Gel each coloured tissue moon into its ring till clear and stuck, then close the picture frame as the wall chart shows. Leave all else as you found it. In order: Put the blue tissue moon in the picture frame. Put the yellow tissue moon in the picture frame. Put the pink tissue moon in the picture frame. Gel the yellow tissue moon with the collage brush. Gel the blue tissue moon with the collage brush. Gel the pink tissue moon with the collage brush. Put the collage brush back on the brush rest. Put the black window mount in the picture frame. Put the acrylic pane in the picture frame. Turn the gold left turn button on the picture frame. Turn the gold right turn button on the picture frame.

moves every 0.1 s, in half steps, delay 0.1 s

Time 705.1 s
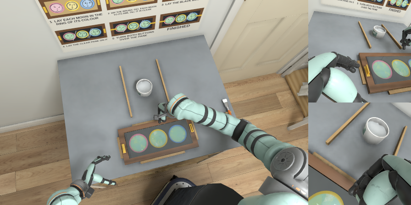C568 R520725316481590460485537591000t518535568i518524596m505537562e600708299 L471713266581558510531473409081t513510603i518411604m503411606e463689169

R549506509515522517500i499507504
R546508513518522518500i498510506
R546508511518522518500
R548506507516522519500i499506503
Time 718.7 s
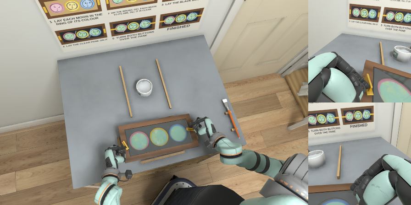C568 R549722312427564522528500596000t518537568i515539604m505537562e645707258 L481722288555565553570501428000t518463567i515463603m506464562e485708176

L520510508i501509496
L516520510i501508496
L516524510
L516524510i501505498
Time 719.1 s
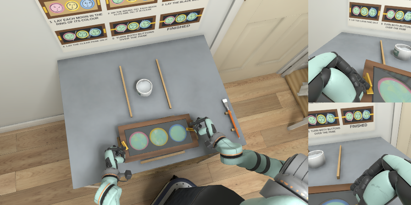C568 R549722312427564522528500596000t518537568i515539604m505537562e646707258 L480725288555564553569501428000t518464568i516464603m506464562e485708176

L516524510i500503499
L519524511i500506497
L521522510i500504498
L521518510
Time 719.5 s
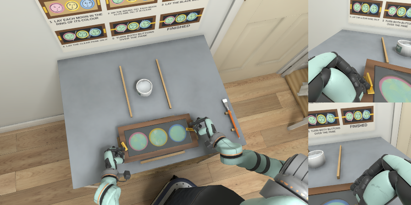C568 R549722312427564522528499596000t518537568i515539604m505537562e645707258 L479730288555564553569501428000t518464568i517466603m506464562e485709176

L523514511
L523510511i499501499
L523510511i499500500
L523510511
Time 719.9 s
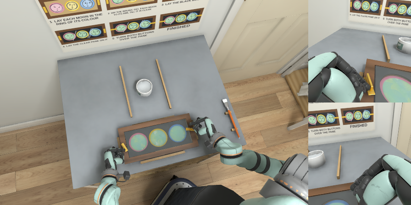C568 R549722312427564522528499596000t518537568i515539604m505537562e646707258 L479733288555564553569500428000t518463567i515465603m506464562e486709176

L521508512i499500500
L521508510i498500500
hold
Li498499500
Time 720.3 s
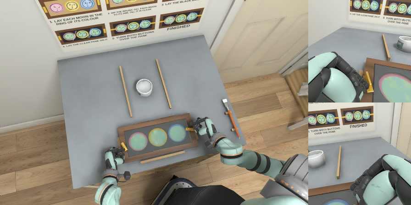C568 R549722312427564522528499596000t518537568i515539604m505537562e645707258 L479734288555564553569501428000t518463567i515463604m506464562e486709176

hold
hold
R485502510498500496500 L513502507
R464506518496500493500 L506500504499502498500
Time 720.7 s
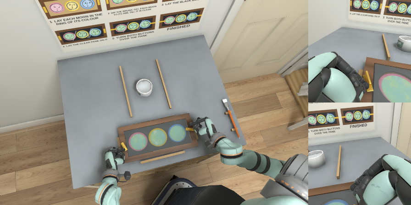C568 R548722313427565522529500596000t518537568i515539604m505537562e643709259 L479734288555564553569501428000t518463568i515463604m506464562e486709176

R448508526496500488500e424538531 L501500502i498498500
R435508530495500485500e407538537 L496500497500502500500
R427508529494500483500e397534536 L490498494500502500500
R427508528496500484500e397526531 L487496491i498497501
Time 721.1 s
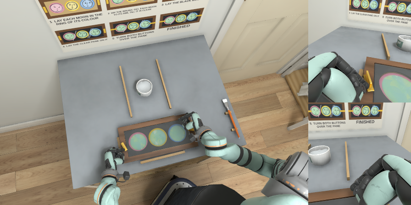C568 R534725319435573519529500596000t518537568i515539604m505537562e623717266 L478734288556564552568500427000t518463568i515463604m506464562e484708175

R428508527496500484500e401516529 L488488488i499498501
R432506525495500485500e407508528 L489480487502502499500
R447502520496500488500e429500524 L491476491i500499500
R466502512498500492500e457496526 L495476494500500500500
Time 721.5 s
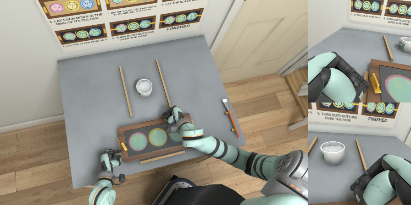C568 R520727324443580517529500596000t518537568i515539604m505537562e607719271 L476732286557564552568500426000t518463567i515461604m506464562e482707173

R485500505e481496521 L497484495
hold
R502496499
L502496499
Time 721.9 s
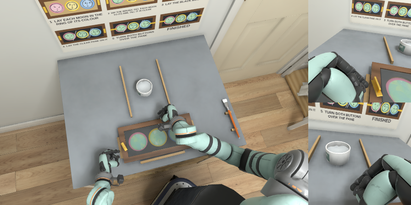C568 R517728326445582517529500596000t518537568i515539604m505537562e602719275 L475730285557564552568500426000t518463567i515460604m506464562e481706173

hold
hold
R501496497
R499496498 L503496501
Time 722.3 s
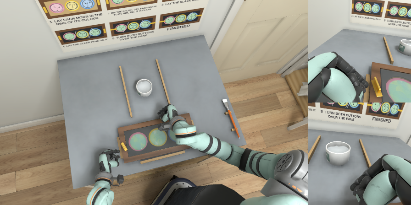C568 R517728326445582517529500596000t518537568i515539604m505537562e602719275 L475730285557564552568500426000t518463567i515460604m506464562e481706173

hold
hold
R501498497
hold
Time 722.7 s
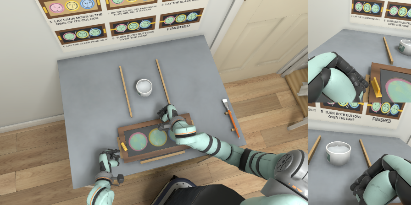C568 R517728326445582517529500596000t518537568i515539604m505537562e601719275 L475729285557564552568500426000t518463567i515460604m506464562e481706173

R496504497
R490518494
R484528490
R481530489
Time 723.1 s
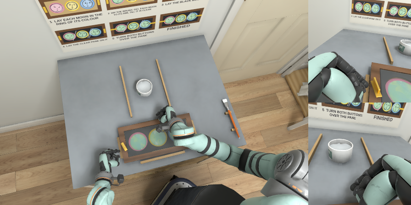C568 R514732325445582517529500596000t518537568i515539604m505537562e601719274 L475729285557564552568500426000t518463567i515460604m506464562e481706173

R486524489e494498505
R495512489e501498511
R501502488e504498507
R505498487
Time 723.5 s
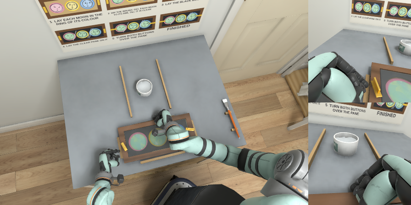C568 R512736322445582517529500596000t518537568i515539604m505537562e601718275 L475730285557564552568500426000t518463567i515460604m506464562e481706173

R505498487
R503498487e504500503
R504498489i499501500e504498509
hold
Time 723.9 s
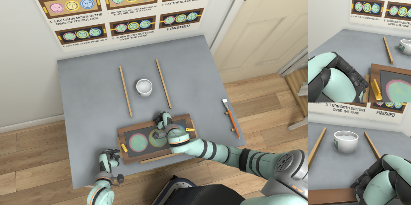C568 R513736320445582517529500596000t518537568i515540604m505537562e602718275 L475730285557564552568500426000t518463567i515460604m506464562e481706173

Ri499502501
Ri500501500
hold
R502498499i499501500
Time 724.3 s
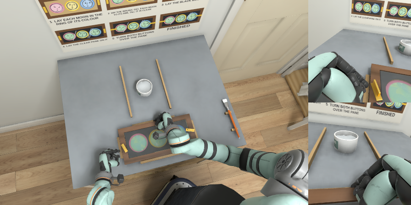C568 R513736320445582517529500596000t518537568i514540605m505537562e602718275 L475730285557564552568500426000t518463567i515460604m506464562e481706173

R500500500
R501502502
R500500504
R499496507i499502500
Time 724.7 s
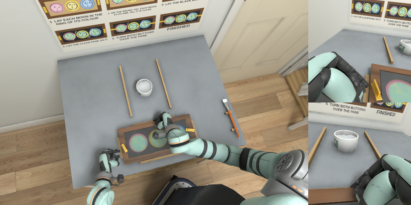C568 R513736320445582517529500596000t518537568i515539604m505537562e602718276 L475729285557564552568500426000t518463567i515460604m506464562e481706173

R497492508i499502501
R496480500i500501500
R495464489i500501500
R492466470501500506500e489504487
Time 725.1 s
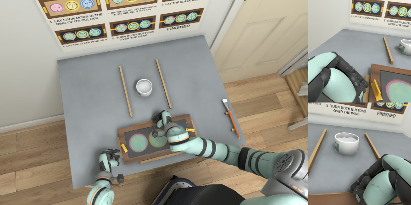C568 R512732321445582516528500596000t518537568i515539604m505537562e599718275 L475730285557564552568500426000t518463567i515460604m506464562e481706173

R489484445504500512500e504502491
R487498428505500515500e513502489
R487504424504500518500e512504479
R489506434504500516500e507506474
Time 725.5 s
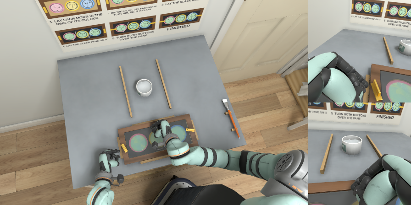C568 R508731307436575519529500596000t518537568i515540604m505537562e601719271 L475730285557564552568500426000t518463567i515460604m506464562e481706173

R492502453504500512500e504504480
R495500471
R498498487
R501498497
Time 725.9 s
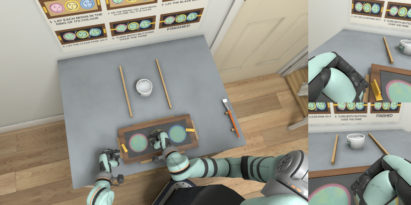C568 R507732300433571520529500596000t518537568i515540604m505537562e602720268 L475729285557564552568500426000t518463567i515460604m506464562e481706173

R502498499
hold
R504496509
R507494528497500495500
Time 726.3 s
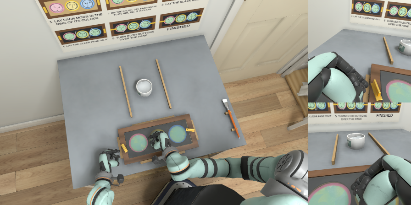C568 R507732300433571520529500596000t518537568i515540604m505537562e602720268 L475729285557564552568500426000t518463567i515460604m506464562e481706173

R511492548496500488500
R514490564497500486500e493492535
R517490570496500484500e492490542
R516492568495500485500
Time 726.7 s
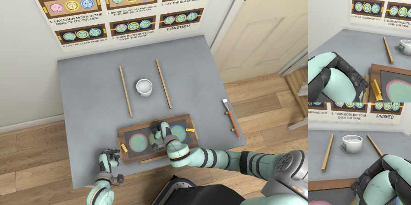C568 R509731312439577518529500596000t518537568i515540604m505537562e601719273 L475729285557564552568500426000t518463567i515460604m506464562e481706173

R515502553496500488500
R512516532
R509518513
R507510496
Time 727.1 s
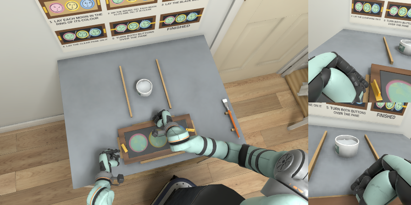C568 R512734322444582516529500596000t518537568i515540604m505537562e601717279 L475730285557564552568500426000t518463567i515460604m506464562e481706173

R505504488
R505500487
R503500487
R503502492i499503501
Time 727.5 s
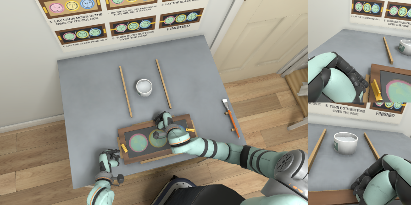C568 R513735320444581517529500596000t518537568i514541605m505537562e602718278 L475729285557564552568500426000t518463567i515460604m506464562e481706173

R502506495i499503501
R503506496
R503504496
Ri500499500
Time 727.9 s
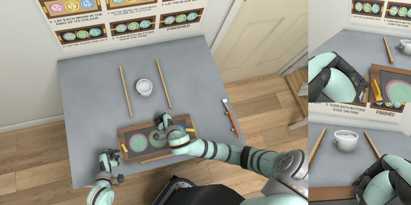C568 R513736319444581517529500596000t518537568i514545606m505537562e603718277 L475729285557564552568500426000t518463567i515460604m506464562e481706173

Ri500498500
Ri501496499
Ri501495498
R499500503i501494498
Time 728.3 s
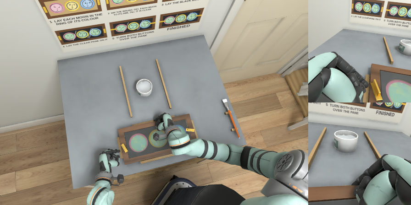C568 R513736319444581517529500596000t518537568i514544606m505537562e603718277 L475730285557564552568500426000t518463567i515460604m506464562e481706173

R498496510e495496516
R496486511
R493472504i500496499
R487470487i499500500
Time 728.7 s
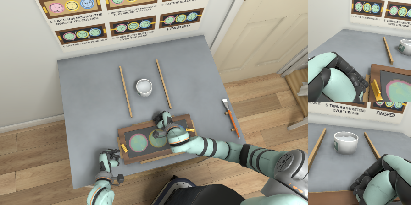C568 R512733321444582517529500596000t518537568i515538604m505537562e601717279 L475730285557564552568500426000t518463567i515460604m506464562e481706173

R480478468i500502501
R475486454i500501501
R472494449i500501500e469504478
R478500460i500501500
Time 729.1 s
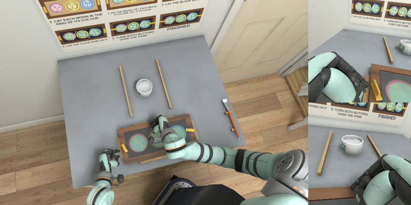C568 R507731314445582517529500596000t518537568i515539604m505537562e596719275 L475729285557564552568500426000t518463567i515460604m506464562e481706173

R488508475
R496510487
hold
hold
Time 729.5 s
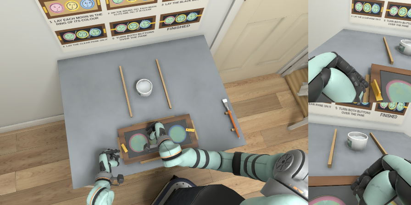C568 R504733309444581517529500596000t518537568i515540604m505537562e594719272 L475729285557564552568500426000t518463567i515460604m506464562e481706173

hold
R502500499
R502502499499500498500
R502502499
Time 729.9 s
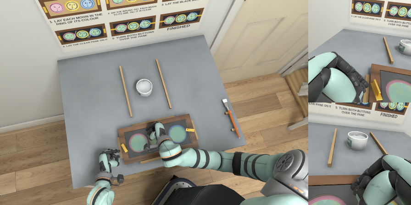C568 R505733309445582517529500596000t518537568i515540604m505537562e594719272 L475729285557564552568500426000t518463567i515460604m506464562e481706173

R501506497i499503501
R501508497
R502504499i499500500
R502504499i500502501
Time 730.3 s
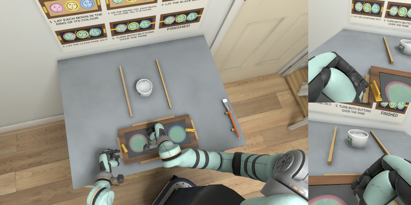C568 R504734308445582516529500596000t518537568i514541605m505537562e594719272 L475730285557564552568500426000t518463567i515460604m506464562e481706173

R501506497i500501501
R501506497i500501500
Ri500498499
Ri499500500
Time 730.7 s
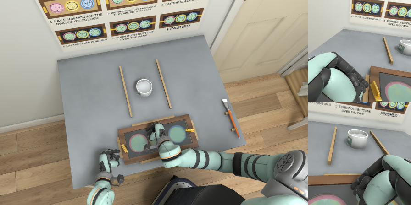C568 R505735308445582517529500596000t518537568i515541604m505537562e594719272 L475729285557564552568500426000t518463567i515460604m506464562e481706173

Ri499502501
R501506497i499501500
Ri500499500
R501508497
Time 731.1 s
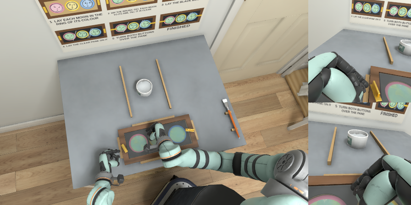C568 R505735308445582517529500596000t518537568i515539604m505537562e594719272 L475729285557564552568500426000t518463567i515460604m506464562e481706173

R502510499i500498500
R502510499i500501500
R499510498
R501510497i499504501
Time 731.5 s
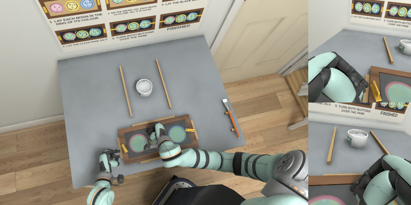C568 R505735309445582517529500596000t518536568i515536603m505537562e594719272 L475729285557564552568500426000t518463567i515460604m506464562e481706173

Ri499506502
Ri498506502
hold
R499508498 L503502501
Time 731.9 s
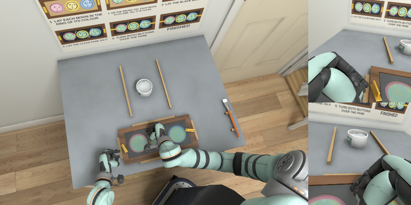C568 R505735309445582517529500596000t518536568i515537604m505537562e594719272 L475729285557564552568500426000t518463567i515460604m506464562e481706173

R499504498i499504501 L508512503
Ri499504501 L513518503
R502504499i499504501 L513518503
R502502499 L510512502
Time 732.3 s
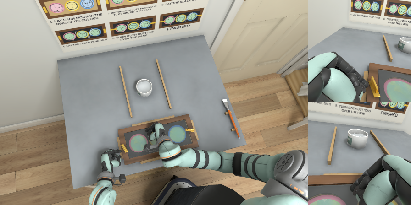C568 R505735309445582517529500596000t518537568i515537604m505537562e594719272 L477733286557564552568500426000t518463567i515460604m506464562e482707173

Ri499505502
hold
Ri498506502 L503498501
Ri498507502
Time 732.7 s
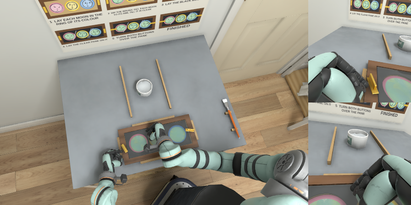C568 R505735308445582517529500596000t518537568i515538604m505537562e594719272 L477734286557564552568500426000t518463567i515460604m506464562e483708174

Ri498507502 L503498501
Ri498508502 L506498504
L510498506
Ri498508502 L512498505
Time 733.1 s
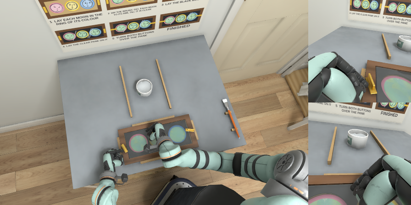C568 R505735308445582517529500596000t518537568i515539604m505537562e594719272 L478734286557564552568500426000t518463567i515460604m506464562e483708174

L513496503
L513496503
L512498505i499497501
Ri498509502 L513498507
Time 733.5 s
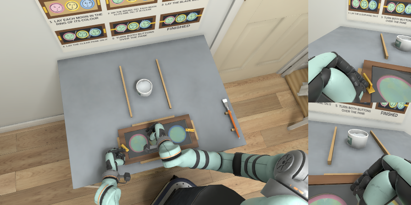C568 R505735308445582517529500596000t518537568i515539604m505537562e594719271 L481734287557564552568500427000t518463567i514459604m506464562e485709175

L511498508
L509498509
Ri498510503 L508498512
L506498513
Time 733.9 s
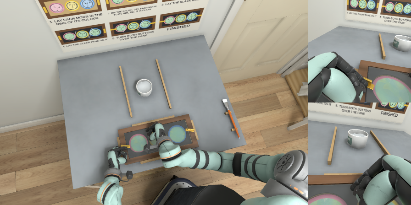C568 R505735308445582517529500596000t518537568i515539604m505537562e594719271 L482734289557564552568500426000t518463567i514458605m506464562e486709177

L504498509i500499500
Li500500501
Ri498509502
L501496502i500501500
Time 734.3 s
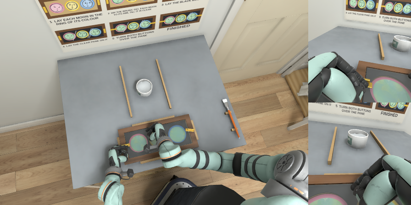C568 R505735308445582517529500596000t518537568i514540605m505537562e594719271 L483734290557564552568500426000t518463567i514460605m506464562e486709178

Li500502499
R503494501i498510502 L503492496
R503480501e497498504 L504484491i500499500
R514470502501500502500i499505501 L504466489i500499501
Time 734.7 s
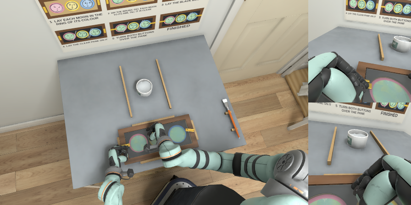C568 R505733309445582516529500596000t518537568i514545606m505537562e594719272 L483733290557564552568500427000t518463567i515461604m506464562e486709177

R533472504503500505500i500497499 L503446492i500500501
R556482506503500510500i501496499 L497442486496506497500
R576492509504500513500i500497499 L486450476490514494500i500499500
R588496510505500515500e608488515 L478464469487522491500i500499500
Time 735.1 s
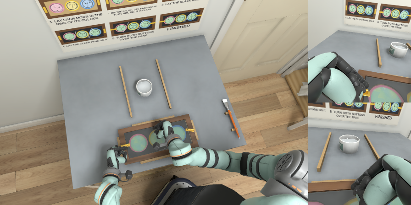C568 R514729310441579518528500596000t518537568i514540605m505537562e601719272 L482723287559564549566497425000t518463567i515462604m506464562e483707176

R592498510505500515500e615476516 L474478466485526487500
R593500512504500516500e617466511 L471484465482526487500i500499500
R593500512504500516500e616454509 L473484464483526488500i500499500
R583500510504500513500 L473484464485526487500i500499500
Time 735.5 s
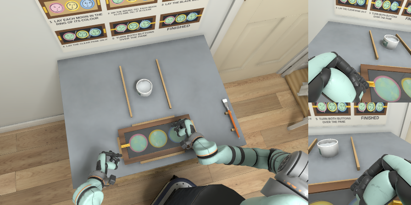C568 R536729313430569520528501596000t518537568i515539604m505537562e634711275 L476718278573563526548481414000t518463567i515462604m506464562e468695174

R571502507504500512500e580460481 L473484464485526487500i500499500
R554512505504500507500e555472471 L473484464485526487500i499500500
R535524503e533484472 L473484464485526487500
R521524496e514494471 L475486468486522489500i500499501
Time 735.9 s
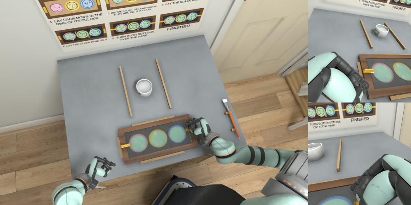C568 R548732314427565521528500596000t518537568i515539604m505537562e647704270 L470715269582557504528467410000t518463567i515463604m506464562e462687176

R513514489e505502470 L481490476487518493500i500498501
R508506485e502504477 L488492486493510495500i500497501
R504500485 L496494493497504499500
R503498487 L501496497
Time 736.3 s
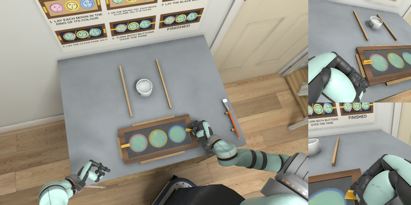C568 R550734312427565521528500596000t518537568i515539604m505537562e648705265 L467713266584554494518461410000t518463567i515461604m506464562e460684178

R503498487 L502498499500500500500
R502498490i500502501
hold
hold
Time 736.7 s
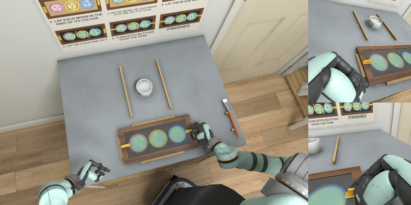C568 R550735310427565521528500596000t518537568i515541605m505537562e649705263 L467713266584554494518461410000t518463567i515461604m506464562e460684178

hold
R500494509i500499500
R497488521
R499472525
